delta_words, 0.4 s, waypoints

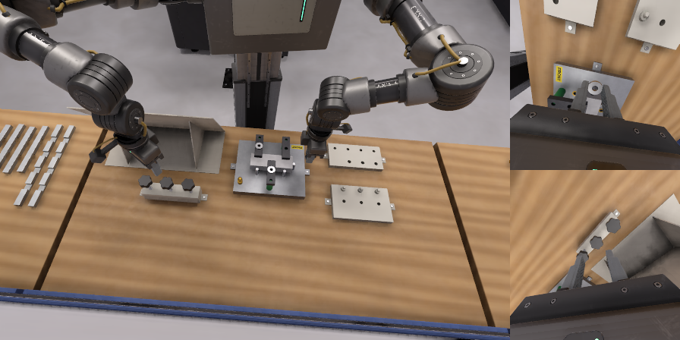R -262 630 352, 0 100 0, -78 0 62, 40. L 206 743 465, 0 100 0, -7 0 -100, 25. Base. Camera 857, 3 88 48, 100 -3 0

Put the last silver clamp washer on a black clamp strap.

R right 0 L left 67 up 6 away 44 tipaway 0 close 25 B500500500
